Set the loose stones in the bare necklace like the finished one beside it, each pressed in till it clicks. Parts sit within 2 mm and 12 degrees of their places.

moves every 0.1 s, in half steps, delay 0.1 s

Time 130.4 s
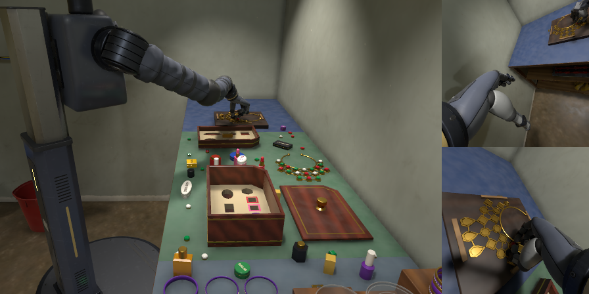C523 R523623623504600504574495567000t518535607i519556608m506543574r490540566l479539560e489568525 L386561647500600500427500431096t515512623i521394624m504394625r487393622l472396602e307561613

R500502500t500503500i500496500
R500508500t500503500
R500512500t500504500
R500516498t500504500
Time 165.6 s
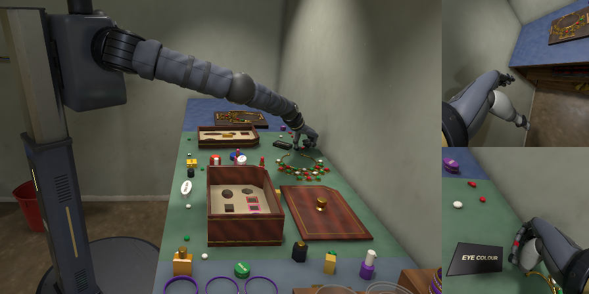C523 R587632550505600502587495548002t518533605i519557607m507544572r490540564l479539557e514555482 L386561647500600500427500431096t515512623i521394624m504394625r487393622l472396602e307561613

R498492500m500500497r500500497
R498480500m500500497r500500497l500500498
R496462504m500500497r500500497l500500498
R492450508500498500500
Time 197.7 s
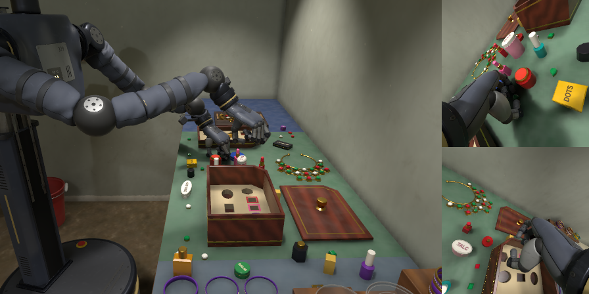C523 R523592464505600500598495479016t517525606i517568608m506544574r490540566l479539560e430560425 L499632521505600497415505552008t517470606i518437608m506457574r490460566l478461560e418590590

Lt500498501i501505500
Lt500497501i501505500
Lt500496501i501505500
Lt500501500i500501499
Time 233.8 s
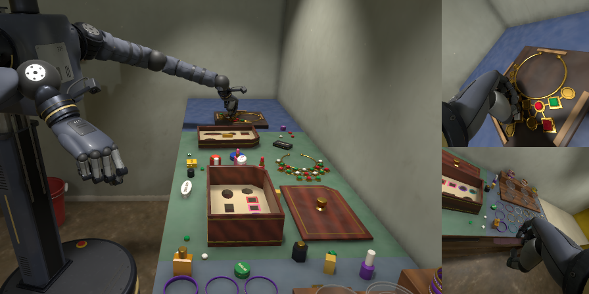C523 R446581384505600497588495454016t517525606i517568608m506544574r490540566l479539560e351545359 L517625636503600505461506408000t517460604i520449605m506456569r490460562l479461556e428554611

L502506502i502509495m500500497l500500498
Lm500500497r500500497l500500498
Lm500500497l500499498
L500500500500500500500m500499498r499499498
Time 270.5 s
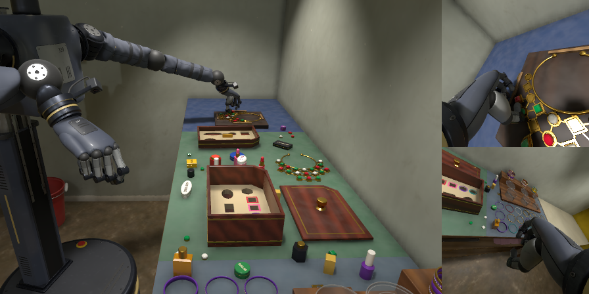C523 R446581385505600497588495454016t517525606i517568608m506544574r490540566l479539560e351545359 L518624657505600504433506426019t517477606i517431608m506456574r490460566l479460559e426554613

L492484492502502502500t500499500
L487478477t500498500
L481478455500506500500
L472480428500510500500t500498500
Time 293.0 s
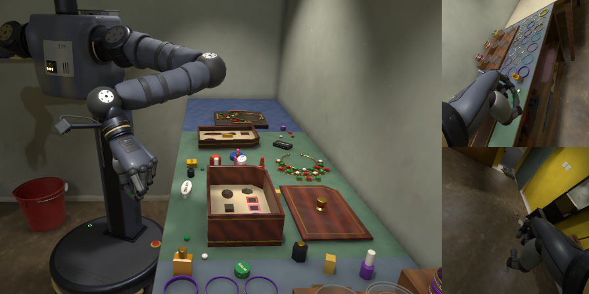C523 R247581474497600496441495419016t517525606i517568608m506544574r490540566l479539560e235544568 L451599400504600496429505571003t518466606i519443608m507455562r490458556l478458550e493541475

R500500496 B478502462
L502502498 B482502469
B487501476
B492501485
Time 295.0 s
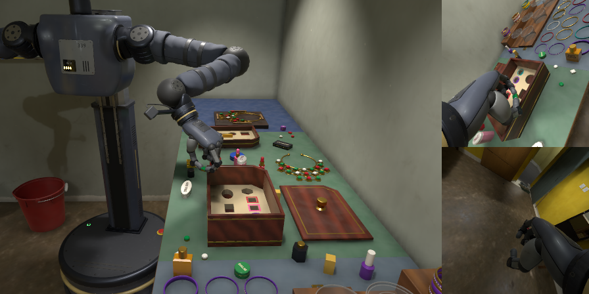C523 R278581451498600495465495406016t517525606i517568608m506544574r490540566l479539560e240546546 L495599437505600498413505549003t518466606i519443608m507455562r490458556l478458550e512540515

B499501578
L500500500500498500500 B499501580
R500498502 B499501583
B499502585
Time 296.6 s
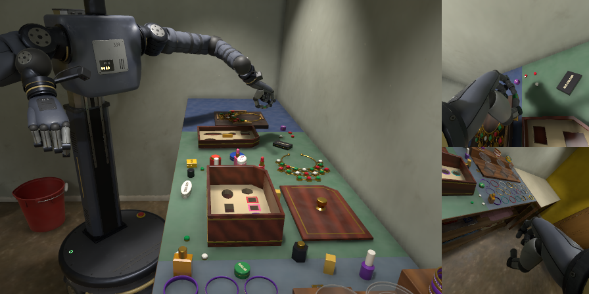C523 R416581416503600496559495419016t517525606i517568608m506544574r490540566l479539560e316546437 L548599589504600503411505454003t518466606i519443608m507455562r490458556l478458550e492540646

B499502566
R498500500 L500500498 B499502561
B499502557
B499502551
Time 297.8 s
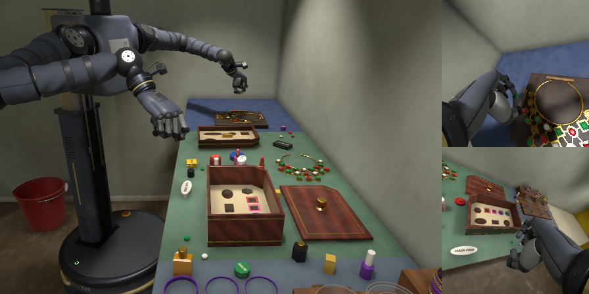C523 R469581441504600497585495448016t517525606i517568608m506544574r490540566l479539560e372546422 L526599651503600504436505424003t518466606i519443608m507455562r490458556l478458550e449540684

hold
hold
hold
B500500500
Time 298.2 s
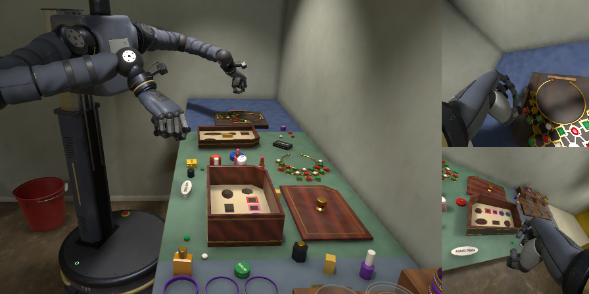C523 R469581441504600497585495448016t517525606i517568608m506544574r490540566l479539560e373546422 L525599651503600504436505424003t518466606i519443608m507455562r490458556l478458550e448540685

hold
Le496516500
Le494530498
Le494530498
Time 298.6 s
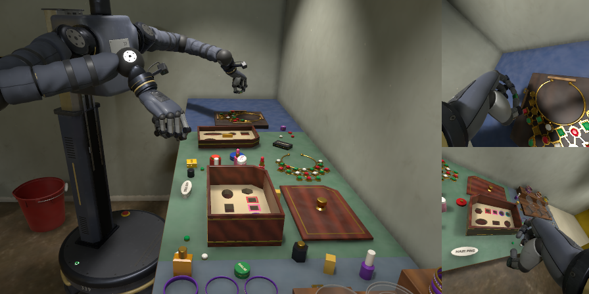C523 R470581441504600497585495448016t517525606i517568608m506544574r490540566l479539560e373546422 L525599651503600504435505424003t518466606i519443608m507455562r490458556l478458550e448541685

Lt501496498r500499500e494526498
Le492536496
Le490544493
L500500498e493548490
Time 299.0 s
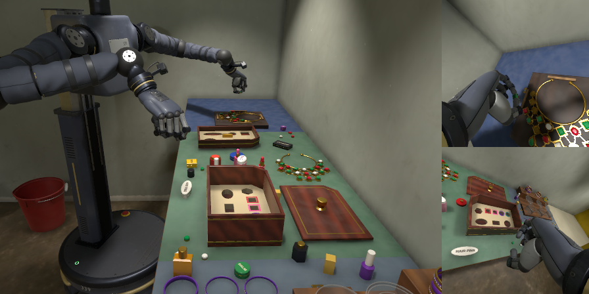C523 R469581441504600497585495448016t517525606i517568608m506544574r490540566l479539560e373545422 L525599651503600504436505424003t518466606i519443608m507455562r490457556l478458550e446548684

Le493554486
Le491560481
L500502500e489568475
Le490572469
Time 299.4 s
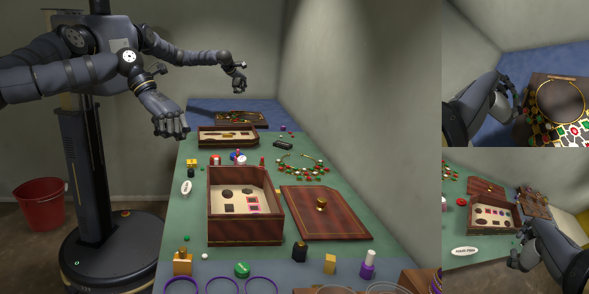C523 R469581441504600497585495448016t517525606i517568608m506544574r490540566l479539560e373545422 L525599651503600504436505424003t518466606i519443608m507455562r490457556l478458550e445560681

Le492572463
Le494554472
hold
hold
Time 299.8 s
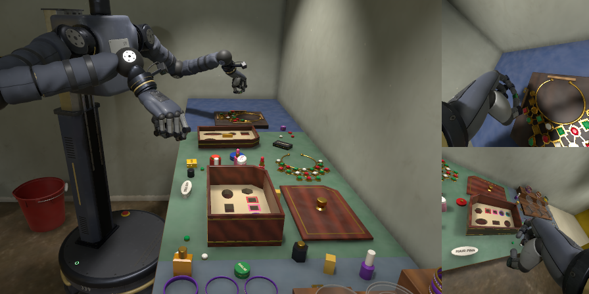C523 R469581441504600497585495448016t517525606i517568608m506544574r490540566l479539560e373545422 L525599651503600504436505424003t518466606i519443608m507455562r490457556l478458550e443573674

hold
L500500502
L502504504
L504524506500502500500
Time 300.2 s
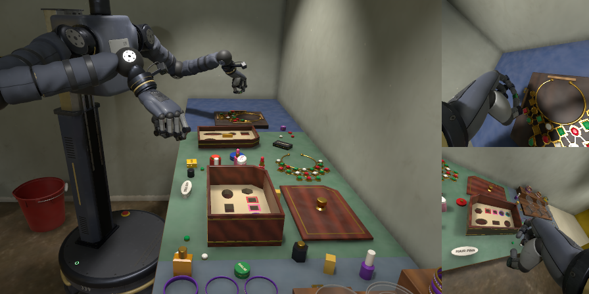C523 R469581441504600497585495448016t517525606i517568608m506544574r490540566l479539560e373546422 L525599651503600504436505424003t518466606i519443608m507455562r490457556l478458550e443574674

L506546506
L506568508500502500500
L506580508
L504576506
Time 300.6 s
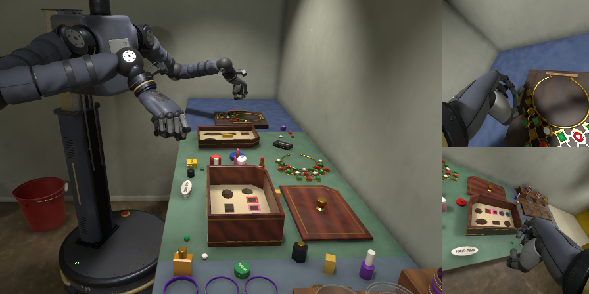C523 R469581441504600497585495448016t517525606i517568608m506544574r490540566l479539560e373546422 L526610653503600504435505425003t518466606i519443608m507455562r490457556l478458550e440576674

L504562506500502498500
L502544504
L502530502
L500520500
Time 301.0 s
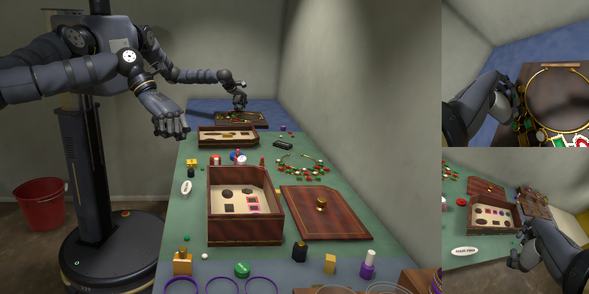C523 R469581441504600497585495448016t517525606i517568608m506544574r490540566l479539560e373546422 L527622654504600504434506425003t518466606i519443608m507455562r490457556l478458550e437580672

L500516500
L500510500
L500506500
hold
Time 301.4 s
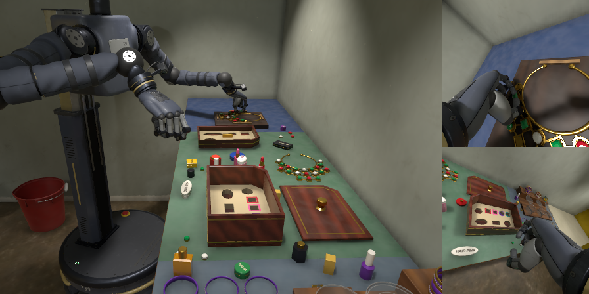C523 R469581441504600497585495448016t517525606i517568608m506544574r490540566l479539560e373546422 L527625654504600504434506425003t518466606i519443608m507455562r490457556l478458550e437582671

hold
L500500500
hold
Lt500497498i500504498
L500498500t500499499i500501499
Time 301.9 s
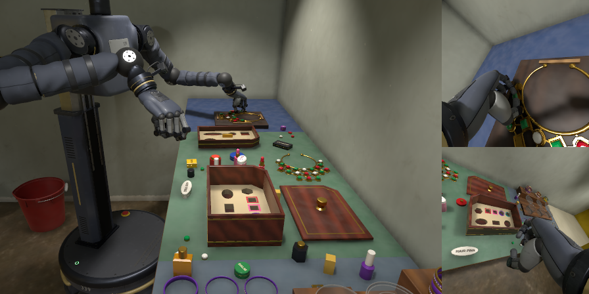C523 R469581441504600497585495448016t517525606i517568608m506544574r490540566l479539560e373546422 L527625654504600504434506425003t518466606i519443608m507455562r490457556l478458550e437582671

Lt500501500i500499500
L500496500t500503501i500498500
L500496500t500504501i500497500
L500490502t500505500i500496500
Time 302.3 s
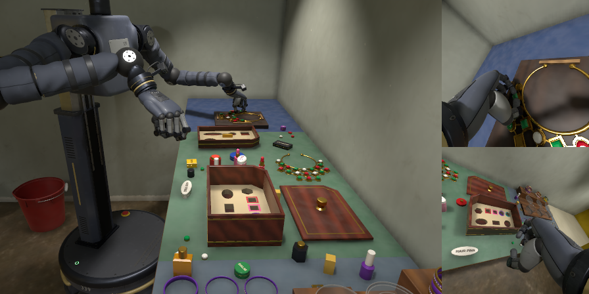C523 R469581441504600497585495448016t517525606i517568608m506544574r490540566l479539560e373546422 L527625654504600504434506425006t518468607i519441608m507455562r490457556l478458550e437582671

L500484504t500502500i500495500m500501505r500502503l500502504
Li499497499m500502507r500503504l500501503
L498496502t499499500m500501508r500502506l501502505
Lm500500506
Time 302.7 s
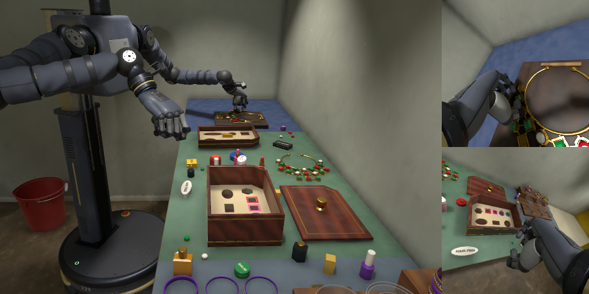C523 R469581441504600497585495448016t517525606i517568608m506544574r490540566l479539560e373546422 L527623655504600504434506425010t518471607i518436608m507457568r490460559l478459553e437581672

L500500500m500500505l500500502
Lt500495500i500504501r500500504l500500504
hold
L500500498500498502500i500505500
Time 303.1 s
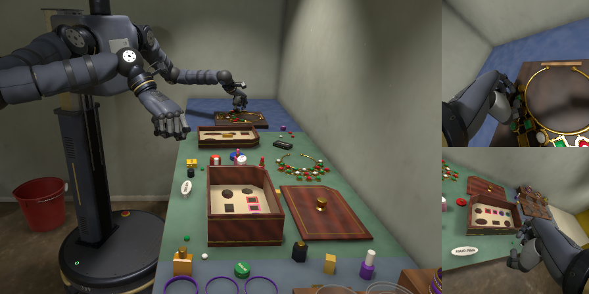C523 R469581441504600497585495448016t517525606i517568608m506544574r490540566l479539560e373546422 L527623655504600504434506425006t517468607i518438608m507457574r490460564l478460558e437581672

Lt500498500i501506500
L500502500i501506500
Lt500498500i501505500
Lt500498499i501506499
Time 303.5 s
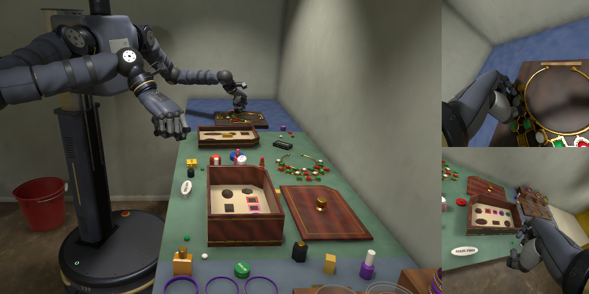C523 R469581441504600497585495448016t517525606i517568608m506544574r490540566l479539560e373546422 L527623654503600504435505425000t517465607i519444608m507457574r490460566l479461560e437581671

Lt500497499
L500502498t500497500
L500508498t500497500
L500512500t500496500
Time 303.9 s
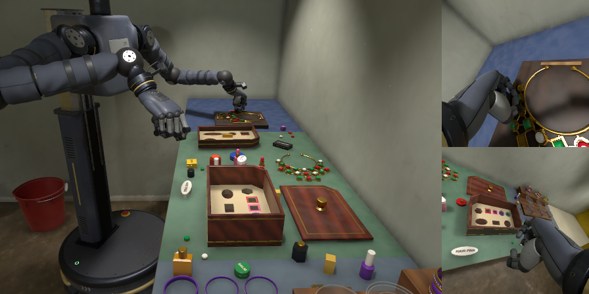C523 R469581441504600497585495448016t517525606i517568608m506544574r490540566l479539560e373546422 L527623654503600504435505425000t517462606i520449608m507457574r490460566l479461560e437581671

L498514502t500496500
L498518500
L498522500t501500499i500502499
L498526502t501495497i501506497m500500498r500500498l500500498
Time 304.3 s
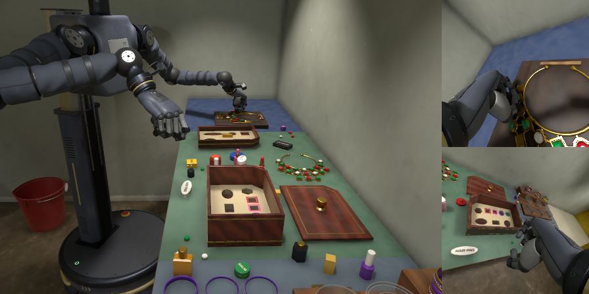C523 R469581441505600497585495448016t517525606i517568608m506544574r490540566l479539560e373545422 L527624654504600504435506425000t517459606i520448607m507457574r490460566l479461560e437582671

L498526502t502491495i502510495m500500497r500500497
Li502510495m500500497l501500497
Lt502490496m500500497r500500497
L498522502m500500497r500500497l501499498
L504504502500500500500m500500497r500500497l500500498
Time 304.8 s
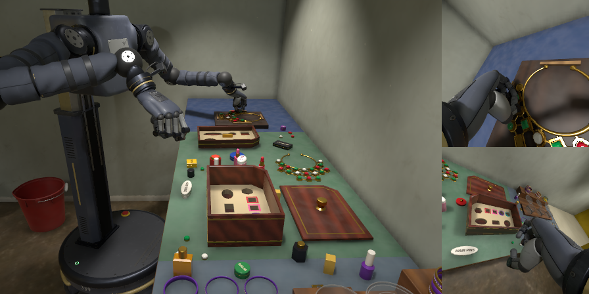C523 R469581441505600497585495448016t517525606i517568608m506544574r490540566l479539560e373546422 L527624654504600504435506425000t517460604i520449605m507456571r490460563l479461557e437582671

Lm500500497r500500497l500500498
Lm500500497l500500498
Lm500500497r500499497l500499498
Lm500500497l500499498
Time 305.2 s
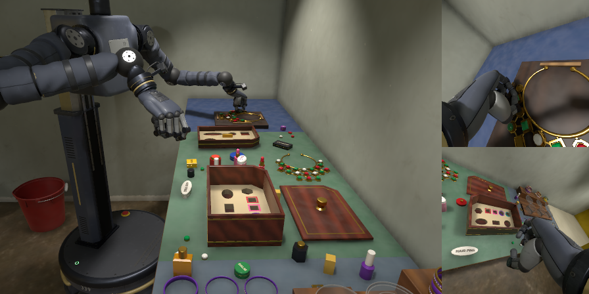C523 R469581441504600497585495448016t517525606i517568608m506544574r490540566l479539560e373546422 L528624654505600504435506425000t517460605i520450606m507456567r490460559l479460554e437582671

L502500500l500499498
Lm500499498r499499499
Lt502490494l500499499
Lr499499499
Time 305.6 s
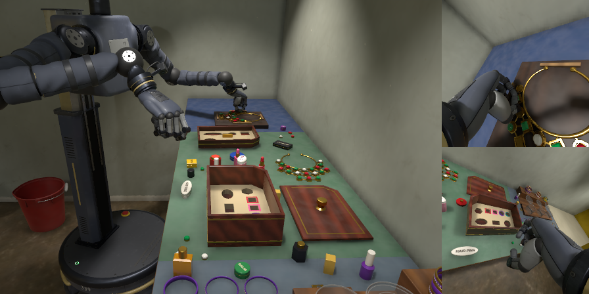C523 R469581441504600497585495448016t517525606i517568608m506544574r490540566l479539560e373546422 L528624654504600504435506425000t517460605i519450607m507456564r490459557l478459552e437582670

Lr500499499
Lt502492495i502506495r500499500
Lt501501498i500497499m499500503r500500503l501502502
Lt500510501i498485501m499501505r500502508l501502506
Lt500515502i498480502m500501509r500501505l501502507
Lt499514502i498484502
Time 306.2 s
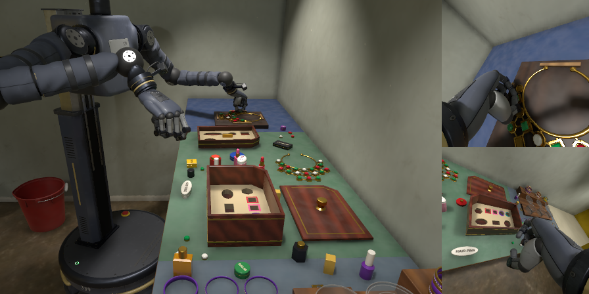C523 R469581441504600497585495448016t517525606i517568608m506544574r490540566l479539560e373546422 L528624654504600504435506425000t518463604i519445606m506456566r490459560l479460554e437582670

Lm500500506r500500502l500501502
Lt500503500i500499500l500500502
Lr500500502
Lt500499500i500501500r500500502
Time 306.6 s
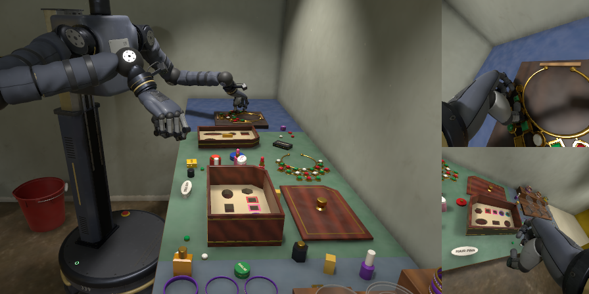C523 R469581441504600497585495448016t517525606i517568608m506544574r490540566l479539560e373546422 L528624654504600504435506425018t517476606i517430608m506457574r490459564l479461559e437582670

hold
L498496500
L494490502498500502500i500501500
L496482496
L507478482500502502500
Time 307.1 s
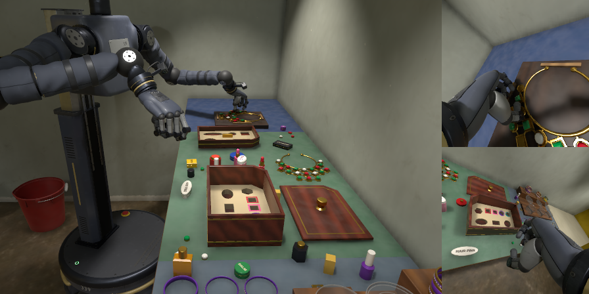C523 R469581441504600497585495448016t517525606i517568608m506544574r490540566l479539560e373546422 L527623654504600504435505424016t517475606i517431608m506456574r490459566l479461560e437582671

L522478461
L538482436500504500500
L549488415500506500500
L556494403500506500500
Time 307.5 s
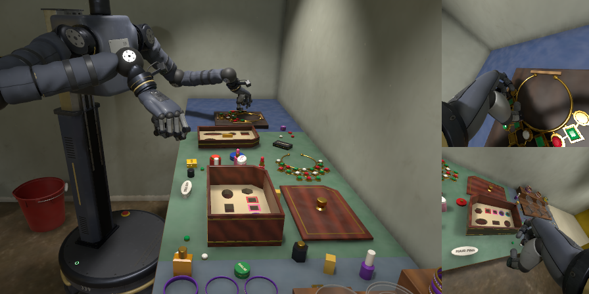C523 R469581441504600497585495448016t517525606i517568608m506544574r490540566l479539560e373546422 L533618644503600504433505426016t517475606i517431608m506456574r490459566l479461560e443583666

L560500397500504500500
L560504395500506500500
L560508393500506500500
L560510395500506498500
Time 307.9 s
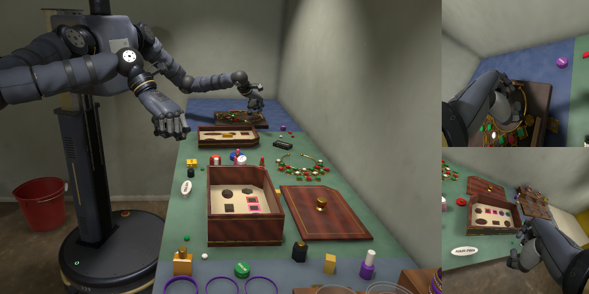C523 R469581441504600497585495448016t517525606i517568608m506544574r490540566l479539560e373546422 L546619623503600504430505429016t517475606i517431608m506456574r490459566l479461560e458588649

L560512395500506498500
L558516397500506500500e553484409
L558520399500506500500e549476409
L556522405
